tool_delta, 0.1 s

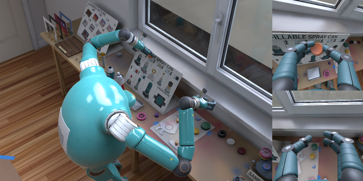R 376 1255 1275, 63 51 58, 68 -1 -73, 30, tips 0 -24 146, 12 23 146, -12 23 147. L 77 1237 1683, 67 73 16, 46 -24 -86, 24, tips 0 21 145, 12 -15 145, -12 -25 147. Base. Camera 1562, -1 68 74, 100 1 0

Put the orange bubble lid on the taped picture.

R500500500500500500501t500500500i500500500m500500500 L504554512495499509485t500493498i500500500m500511497 B500500500
